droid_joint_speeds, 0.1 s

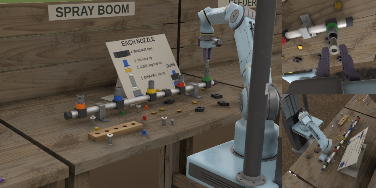R joints 44 48 29 56 -52 97 -50, 605 -342 993, -1 -1 -100, 1 -100 1, 19. Torso joints 450. Base. Camera -745 1193 1375, 74 -62 -27, -64 -77 1

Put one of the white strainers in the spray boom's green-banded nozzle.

[0.01, 0.02, 0.01, 0.07, 0.03, -0.10, 0.06, 0.84, 0.000, 0.000, 0.000, 0.00]
